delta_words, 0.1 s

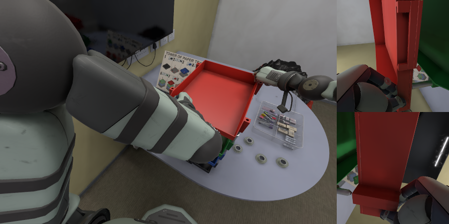R 380 321 469, 28 61 74, -81 -26 52, 0, tips 12 32 104, 20 40 105, 5 42 105, -9 36 47. L 20 345 331, -49 71 51, -57 18 -80, 0, tips 13 -32 104, 21 -40 105, 5 -42 105, -8 -36 47. Base. Camera 707, 0 75 66, 100 0 0

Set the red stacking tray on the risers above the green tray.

R left 1 away 1 tipaway 0t512534479i492481489m497477481r500500500 L right 0 tipaway 0t506464478i492517491m498520486r500501501 B500500500
